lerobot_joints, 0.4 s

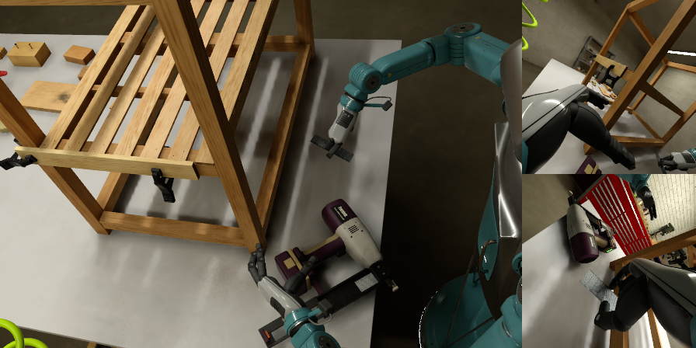R joints 54 62 -49 107 -96 50 133, 533 -249 128, 32 -1 -95, 29 95 8, 16, tips 17 25 107, 17 67 108, 6 45 62. L joints 33 25 3 104 87 -61 33, 565 172 289, 0 -98 -20, -99 2 -10, 96, tips 15 12 123, 21 -106 124, 4 -106 125. Torso joints 215. Camera 357 616 1210, 27 -55 -79, -96 -23 -16
{"right_j1.pos": 54.4, "right_j2.pos": 62.0, "right_j3.pos": -49.2, "right_j4.pos": 107.3, "right_j5.pos": -95.7, "right_j6.pos": 50.0, "right_j7.pos": 133.2, "right_grip.pos": 17, "right_thumb_x.pos": 16.9, "right_thumb_y.pos": 24.9, "right_thumb_z.pos": 106.9, "right_index_x.pos": 17.2, "right_index_y.pos": 67.3, "right_index_z.pos": 108.0, "right_middle_x.pos": 6.1, "right_middle_y.pos": 44.8, "right_middle_z.pos": 62.3, "left_j1.pos": 33.0, "left_j2.pos": 25.4, "left_j3.pos": 3.0, "left_j4.pos": 103.6, "left_j5.pos": 86.8, "left_j6.pos": -61.5, "left_j7.pos": 32.7, "left_grip.pos": 100, "left_thumb_x.pos": 15.1, "left_thumb_y.pos": 11.9, "left_thumb_z.pos": 123.1, "left_index_x.pos": 21.2, "left_index_y.pos": -105.6, "left_index_z.pos": 124.3, "left_middle_x.pos": 4.1, "left_middle_y.pos": -106.1, "left_middle_z.pos": 125.3, "t1.pos": 214.8}

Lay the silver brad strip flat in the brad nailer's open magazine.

{"right_j1.pos": 58.4, "right_j2.pos": 51.8, "right_j3.pos": -52.4, "right_j4.pos": 111.4, "right_j5.pos": -99.2, "right_j6.pos": 56.3, "right_j7.pos": 135.9, "right_grip.pos": 1, "right_thumb_x.pos": 16.9, "right_thumb_y.pos": 30.7, "right_thumb_z.pos": 104.5, "right_index_x.pos": 18.3, "right_index_y.pos": 60.3, "right_index_z.pos": 105.3, "right_middle_x.pos": 6.1, "right_middle_y.pos": 44.9, "right_middle_z.pos": 62.3, "left_j1.pos": 33.0, "left_j2.pos": 25.4, "left_j3.pos": 3.0, "left_j4.pos": 103.6, "left_j5.pos": 86.8, "left_j6.pos": -61.5, "left_j7.pos": 32.7, "left_grip.pos": 100, "left_thumb_x.pos": 15.1, "left_thumb_y.pos": 11.9, "left_thumb_z.pos": 123.1, "left_index_x.pos": 21.2, "left_index_y.pos": -105.6, "left_index_z.pos": 124.3, "left_middle_x.pos": 4.1, "left_middle_y.pos": -106.1, "left_middle_z.pos": 125.3, "t1.pos": 214.8}
